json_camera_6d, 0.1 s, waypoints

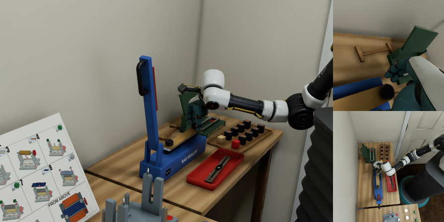R 104 52 1746, -6 94 34, -25 -34 91, 61, tips 15 8 124, 24 85 126, 6 84 125, -10 41 62, -22 39 59. Base. Camera 748, 7 -94 -34
{"arm": {"position": [0.104, 0.052, 1.746], "rotation": [-0.966, 0.029, -0.256, -0.250, -0.343, 0.905], "gripper": 0.061, "thumb": [0.015, 0.008, 0.124], "index": [0.024, 0.085, 0.126], "middle": [0.006, 0.084, 0.125], "ring": [-0.010, 0.041, 0.062], "little": [-0.022, 0.039, 0.059]}, "base": [0.000, 0.000, 0.000]}

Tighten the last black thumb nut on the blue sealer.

{"arm": {"position": [0.107, 0.019, 1.732], "rotation": [-0.965, 0.030, -0.261, -0.255, -0.342, 0.904], "gripper": 0.062, "thumb": [0.015, 0.009, 0.124], "index": [0.024, 0.085, 0.125], "middle": [0.006, 0.085, 0.125], "ring": [-0.010, 0.041, 0.065], "little": [-0.021, 0.039, 0.060]}, "base": [0.000, 0.000, -0.001]}
